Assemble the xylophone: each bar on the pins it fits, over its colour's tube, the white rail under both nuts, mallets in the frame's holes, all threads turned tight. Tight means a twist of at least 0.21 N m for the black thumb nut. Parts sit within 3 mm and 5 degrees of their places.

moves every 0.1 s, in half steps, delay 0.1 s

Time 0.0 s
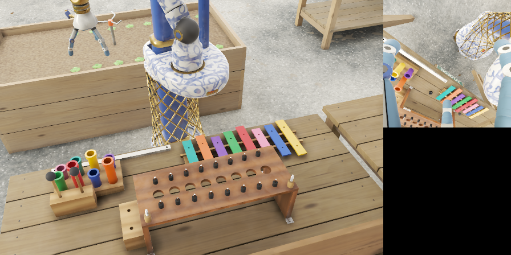C542 R393665557499600500589500546143t500418647i571541647m429541647e443603622

hold
R500496500t500506500i495497500m505497500
R500494500t500512500i490494500m510494500
R500494500t500511500i490494500m510494500
Rt500509499i491495499m509495499
Rt500506500i491495500m509495500
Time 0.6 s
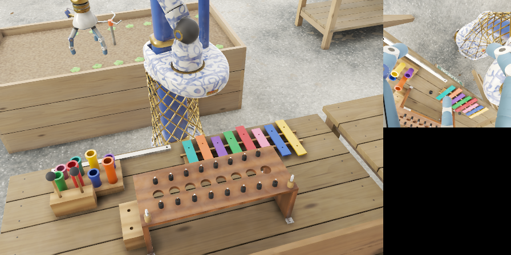C542 R393664557499600500589500546124t500430647i561535647m439535647e443603622

Rt500505500i490495500m510495500
Rt500506500i490494500m510494500
Rt500507500i490494500m510494500
Rt500508500i490494500m510494500
Rt500508500i490494500m510494500
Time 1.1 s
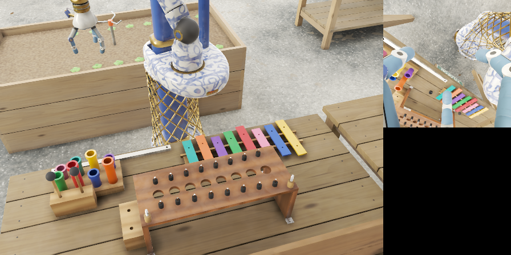C542 R393664557499600500589500546096t500440647i546527647m454527647e443603622

Rt500508500i490494500m510494500
Rt500508500i490494500m510494500
Rt500509500i489494500m511494500
Rt500510500i491495500m509495500
Rt500512500i495497500m505497500
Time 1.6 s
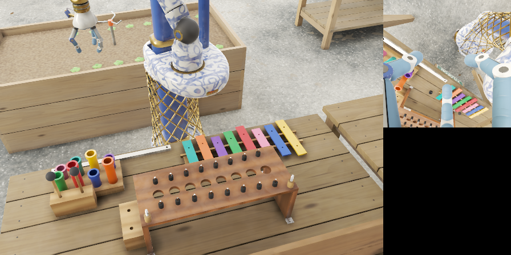C542 R393664557499600500589500546065t500453647i532518647m468518647e443603622

Rt500512500i497498500m503498500
Rt500505500
Rt500507498i488493496m512493496
Rt500503500i499500500m501500500
Rt500505499i495497498m505497498e509490491
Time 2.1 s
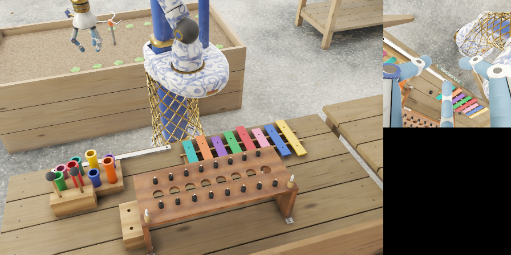C542 R393664557499600500589500546042t500466646i523513645m477513645e443603622

Rt500502501i505503502m495503502e516484486
Ri504502501m496502501
hold
hold
B502498499
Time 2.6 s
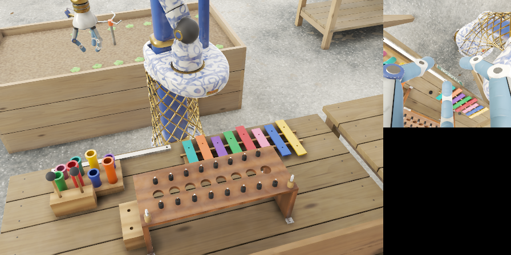C542 R393664557499600500589500546046t500469647i526515647m474515647e445601620

B508494495
B518487490
B527481484
B535474480
B541469476
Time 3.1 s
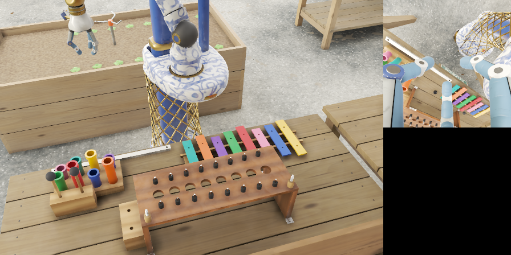C542 R390664550499600500590500543046t500469647i527515647m473515647e444601614

B546465473
B549464471
B550463471
B549463472
B546464473
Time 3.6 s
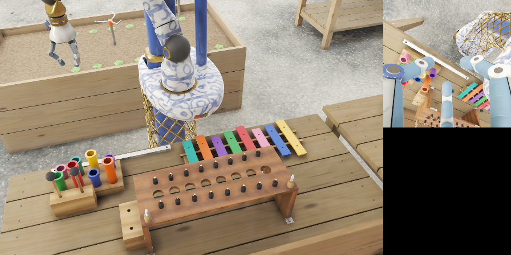C542 R378664529499600500594500534046t500469647i527515647m473515647e439601588

B542468475
B537473478
B530479483
B521485488
B511491494
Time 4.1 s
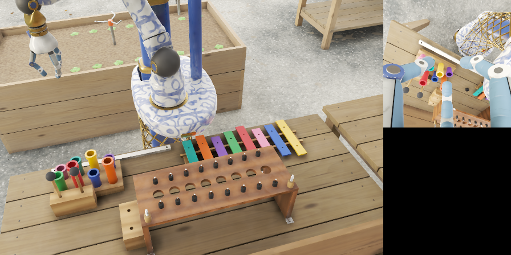C542 R368664513500600501597500526046t500469647i527515647m473515647e432601566

hold
R501498502
hold
hold
hold
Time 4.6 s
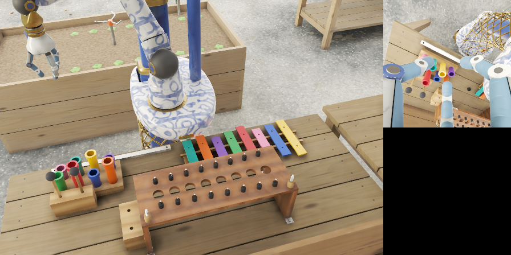C542 R366664512499600500597500526046t500469647i527515647m473515647e430601563

hold
hold
R501492497499502503500
R501476493498504505500
R504452485496508511500e533478485
R510430474495514518500e551466473
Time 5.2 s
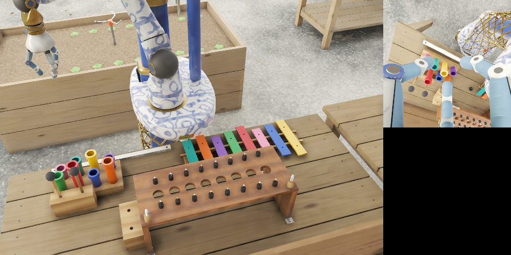C542 R367661511497600499597503524046t500469647i527515647m473515647e432600562

R516414458493518523500e567460459
R522406442493518525500e575458443
R526408421493518525500e577458422
R532424399494518522500e575462403
R533452376497518519500e565472384
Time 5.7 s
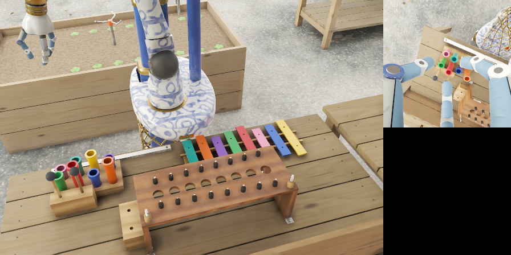C542 R371638495475597496597525508046t500469647i527515647m473515647e449590550

R530490360499518513500e548486367
R521532351501516506500e527502359
R511574351499516498500e503516359
R500610362498516490500e478530366
R497636379499516483500e459542378
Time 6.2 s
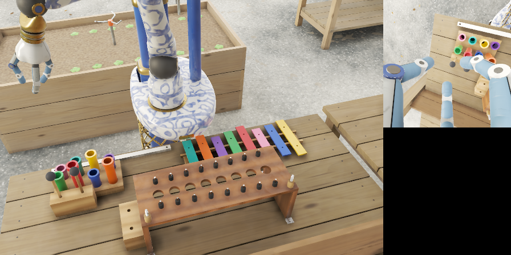C542 R377645458469595501595531493046t500469647i527515647m473515647e459588514

R494652402497518477500e443550396
R494654422495520474500e437552416
R496644443493520475500e434550435
R499624459494518476500e440546454
R502598475494516481500e452538471
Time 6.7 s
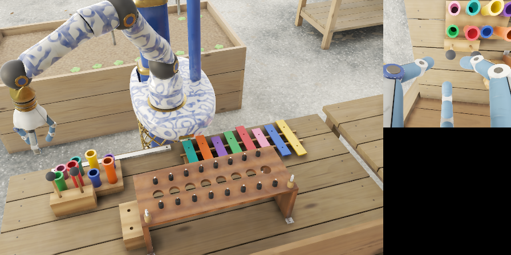C542 R376684436491600503597510476046t500469647i527515647m473515647e444601488

R502566484494512485500e464528483
R501536493496506491500
R501512497
hold
hold
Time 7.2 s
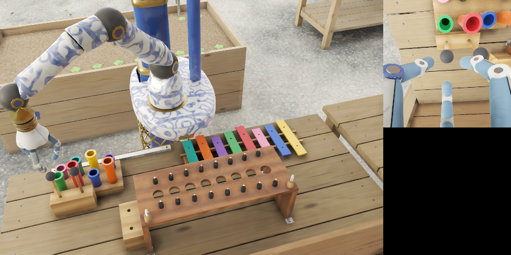C542 R377697433500600500595500469046t500469647i527515647m473515647e436608483

hold
R500510500
R500520500
R500524500
R500520500499502503500
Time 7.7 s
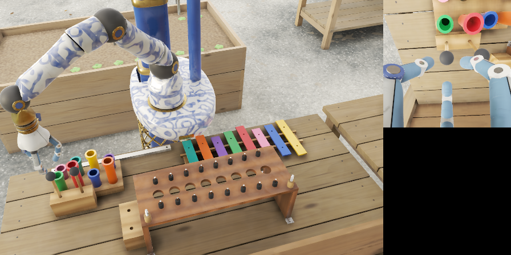C542 R377699433500600500595500469046t500469647i527515647m473515647e436608482

R500512500
R501504502500500500500
hold
hold
R500514496
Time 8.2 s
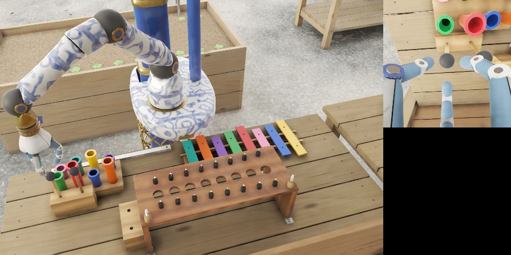C542 R377701433500600500595500468046t500469647i527515647m473515647e435608482

R501530493
R501540493
R501542497t500503500i498499500m502499500
R500544500t500505500i496498500m504498500
R500542500t500505500
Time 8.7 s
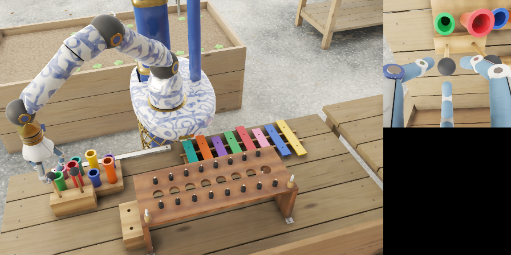C542 R377710432500600500595500468044t500470647i526515647m474515647e434611479

R500538500t500505500i496498500m504498500
R500532500t500505500i496497500m504497500
R500518500t500505500i496497500m504497500
R500506500t500505500i496497500m504497500
Rt500505500i495498500m505498500
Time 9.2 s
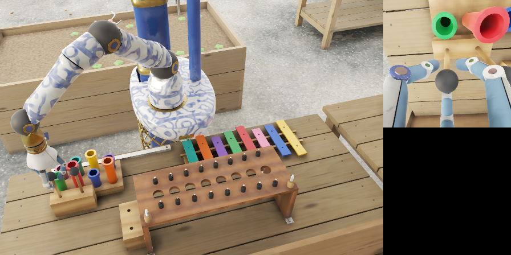C542 R377718432500600500595500468030t500478647i520511647m480511647e432615477

Rt500505500i495498500m505498500
Rt500505500i495498500m505498500
Rt500505500i495497500m505497500
Rt500505500i495497500m505497500
Rt500505500i495497500m505497500
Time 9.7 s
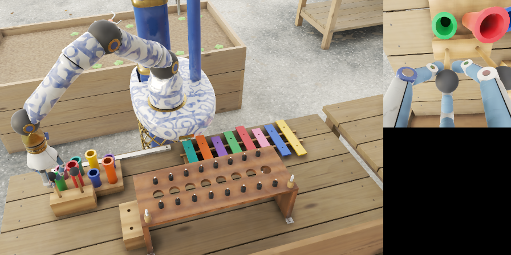C542 R377718432500600500595500468015t500486647i514508647m486508647e432614477

Ri495497500m505497500
Rt500504498i495497497m505497497
Rt500509495i489494493m511493493
Rt500510494i487493491m513492491
Rm512493492
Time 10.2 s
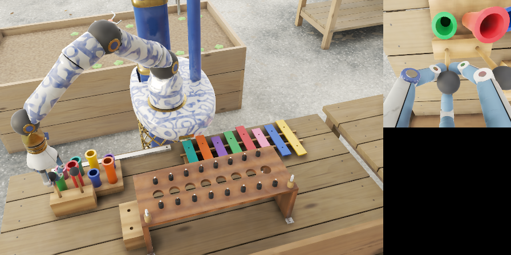C542 R377718432500600500595500468006t500491646i510506646m490506646e432614477

Rt500510494i486492491m514492491
R498496501i485491491m515492491
R500478500t500511495
R500456500
R500434500
R500418500
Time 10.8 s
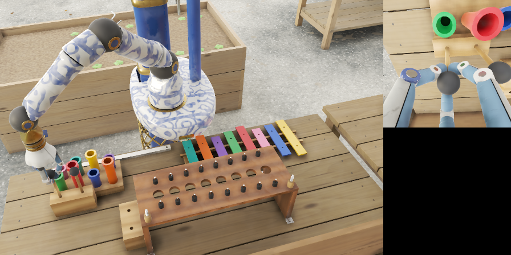C542 R377714432500600500595500468005t500491646i509505646m490505646e433613478

R504410500
R513412494501498497500
R535426485500496496500
R561446471500492496500t500509495i486492491
R589474459501488497500
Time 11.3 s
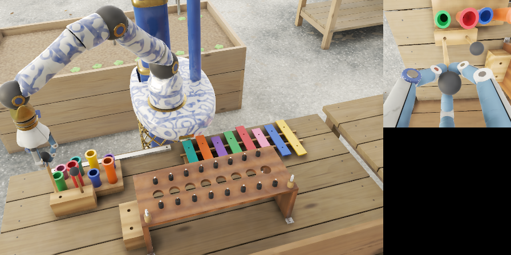C542 R380692431501600500595499470005t500492646i509505646m490506646e437606484

R603496452501488497500m514493492
R609508450498488496500
R611510449498486496500e544496487
R611510449500486496500
R611510449500486496500
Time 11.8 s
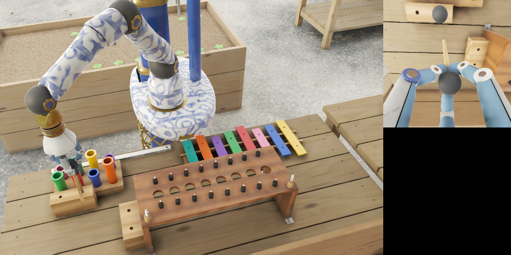C542 R406690419503600499598497480005t500492646i510506646m490506646e448603483

R609510450498486496500
R607510450498486496500
R600514454498488496500
R585522460498490496500
R555532476498494496500
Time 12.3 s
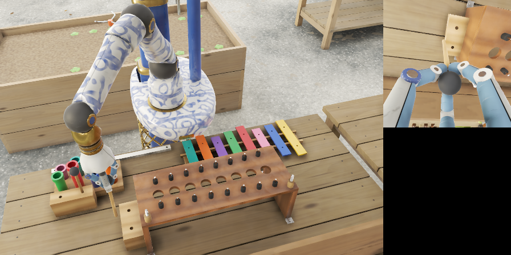C542 R435693405506600500600494493005t500492646i510506646m490506646e457604478

R526538489499496498500i485493491m515493491
R507524497
hold
R498500501
hold
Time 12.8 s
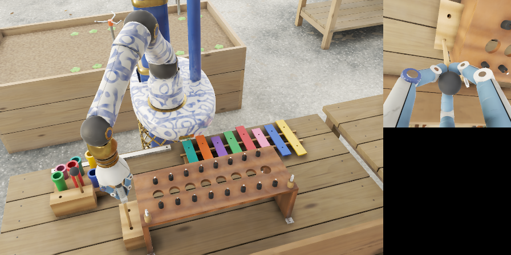C542 R442700402507600500600493496005t500492646i509506646m490506646e459607475

hold
hold
R504508500
R506516499
R504520498
R502518499
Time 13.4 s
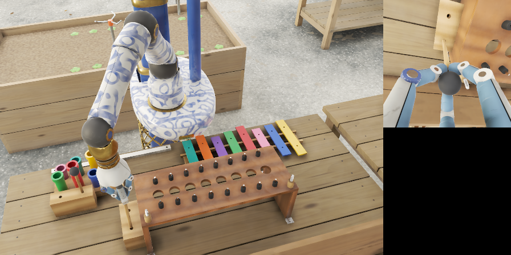C542 R443702402507600500600493496005t500492646i509506646m490506646e459607474

R500512500
hold
hold
hold
R497512499t500506497i488495494m512495494
R497526499501500497500t500504498i491496495m509497495
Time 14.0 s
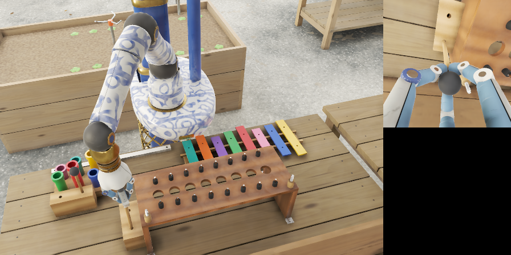C542 R443704402507600499600493496005t500492646i509506646m490506646e459608474

R497538499t500502498i493497496m507498496
R497542499t500501499i494498497m506498497
R500538500i495498497m505498497
R500528500t500501500i495499498m505499498
Ri496499498m504499498
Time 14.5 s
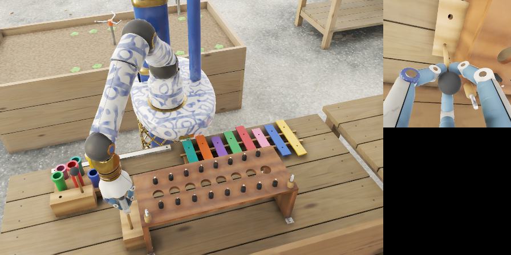C542 R443713401509600500600491496006t500490646i510506646m490506646e458612470

Rt500500501
Rm504499499
R500500500i497499499
Rt500501499m503499499
R501502502
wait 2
R498500501i498499499m502500499
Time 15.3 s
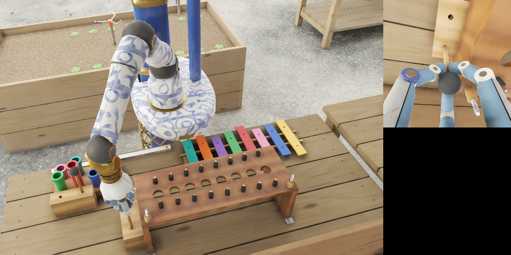C542 R443715402509600500600491496007t500490646i510506646m490506646e458612470

Rt500501500i499500500m501500500
Rt500499500i501500500m499500500
Rt500498500i501501500m499501500
Rt500497500i502501500m498501500
Rt500497500i502502500m498501500
Rt500494500i505503500m495503500
Rt500489500i510505500m491505500
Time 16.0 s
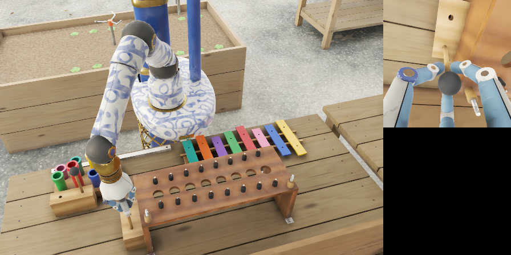C542 R442715402509600500600491496013t500486646i513508647m487508647e458612470

Rt500485500i513507500m487507500
Rt500488500
hold
hold
hold
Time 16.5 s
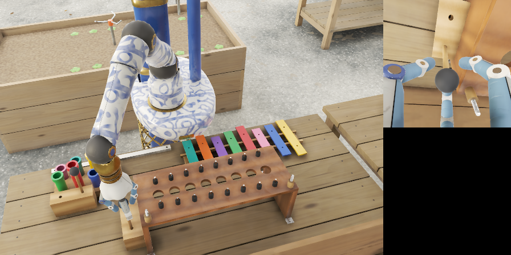C542 R442715402509600500600491496043t500471646i526515647m474515647e458612470

hold
R497486503
R495472509
R497468512
R504472514
R509482511
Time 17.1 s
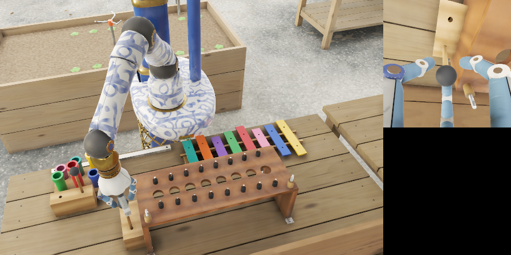C542 R442711403508600500600492496045t500470646i526515647m474515647e458610472

R512492508
hold
R506500499
R505500498
R507500497
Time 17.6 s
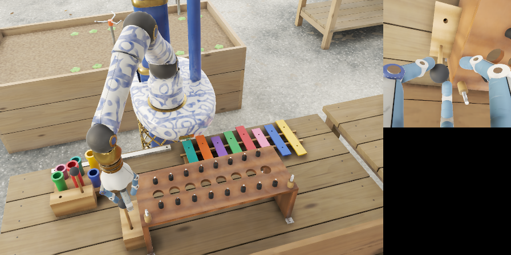C542 R444709405508600500600492496045t500470646i526515647m474515647e459608474

R505500498
R505498498
hold
hold
R496496495
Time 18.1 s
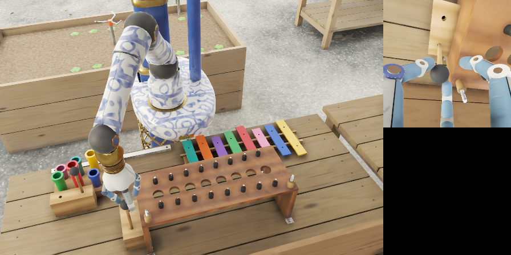C542 R445708404508600500600492496045t500470646i526515647m474515647e459608474

R491492489
R487490486
R490492487
hold
R497498497
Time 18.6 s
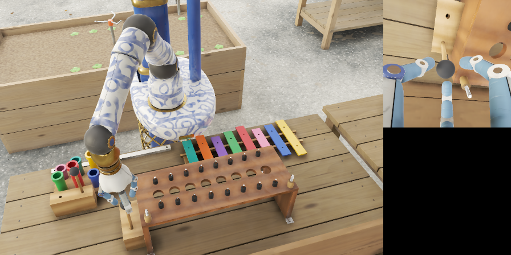C542 R443707402509600500600491496045t500470646i526515647m474515647e458609473

Re505500498
hold
hold
R501482502
R499460503t500499500i501500500
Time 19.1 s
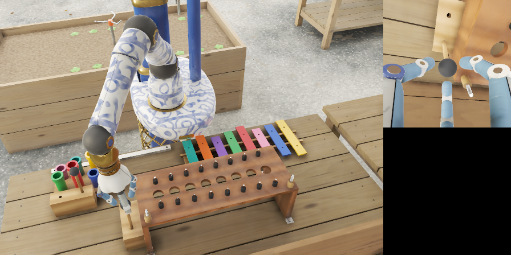C542 R443707401509600500600491496045t500470646i526515647m474515647e459609472

R491442509
R477438517
R453454536
R429478553501500502500
R416496563500500504500
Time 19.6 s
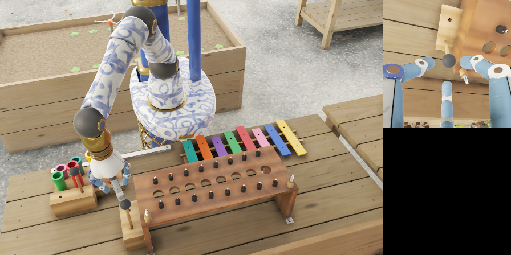C542 R438694405508600500600492496046t500469646i527515647m474515647e458604478

R412504567501500506500
R410506568501500506500
R408506569502500505500
R410508568502500505500
R412508567501500506500
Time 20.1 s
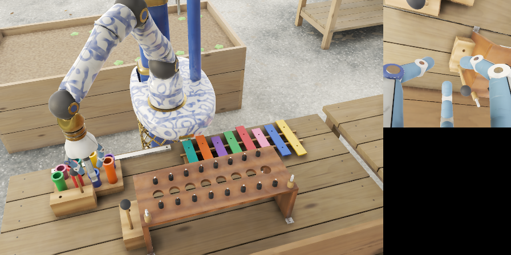C542 R415695423504600500600496496046t500469646i527515647m474515647e451599487

R420512562
R433516551500500504500
R457526532
R480532515
R493524503
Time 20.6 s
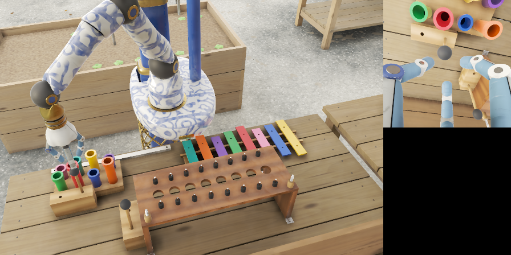C542 R396699437501600499600499496046t500469646i527515647m474515647e445599491

R498508501
hold
hold
R501516497
R501530497e501512482
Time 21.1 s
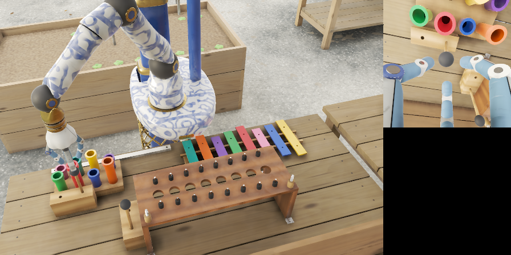C542 R395702438500600500600500496046t500469646i527515647m474515647e444599490

R499540498
R499540498t500502500i497499500m502499500
R500542500t500505500i495498500m504498500
R500542500
R500538500t500505500i496497500m504498500
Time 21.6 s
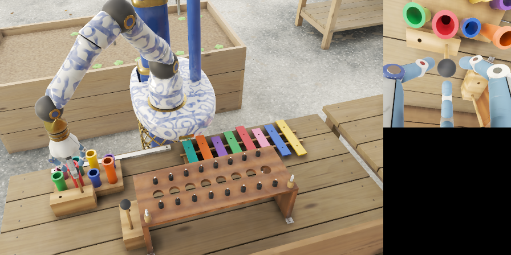C542 R395711437500600500600500496042t500471646i525514647m475514647e442603485

R500530500t500505500i496497500m504497500
R500516500t500505500i496497500m504497500
Rt500505500i495498500m504497500
Rt500505500i495498500m505498500
Rt500505500i495498500m505498500
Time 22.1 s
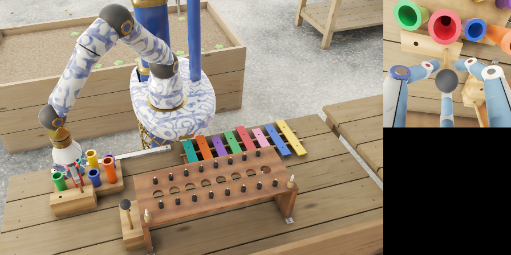C542 R395718437500600500600500496027t500479646i519511647m481511647e441605483

R500500500t500505500i495497500m505498500
Rt500505500i495497500m505497500
Rt500505500i495497500m505497500
Rt500505500i495497500m505497500
Rt500501500i497498499m503498499
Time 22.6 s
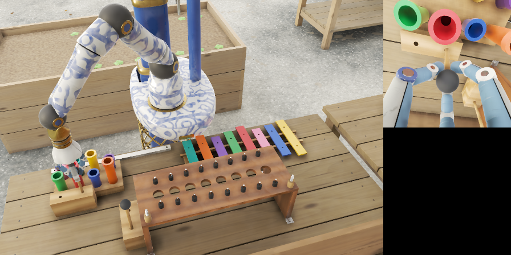C542 R395718437500600500600500496012t500487647i512507647m488507647e441605483

Rt500505497i492495495m507495495
Rt500510494i487492491m513492491
Rt500512493i485491490m515492490
hold
hold
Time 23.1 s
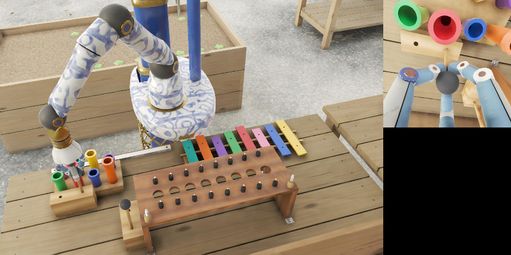C542 R395718437501600500600499496005t500490645i509505646m490505646e441605483

R500478500t500510495
R500454500
R500432500
R500418500
R504410498502500499500
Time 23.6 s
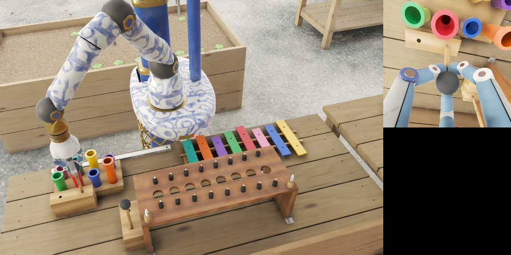C542 R395710437500600499600500496005t500490645i509505646m490505645e443602486

R513412494501498497500
R538432483503492497500
R566454471502486495500
R591482460502480495500
R602502455500476496500
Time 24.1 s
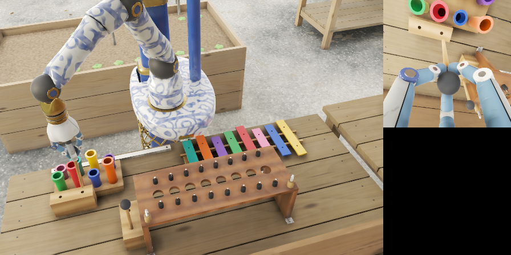C542 R403690434502600501600498501005t500490645i509505646m490505645e448597493

R610512451500476496500i485493491m515493491
R610516451500476496500
R601520457500478496500
R586526462499482494500
R555534476500488496500
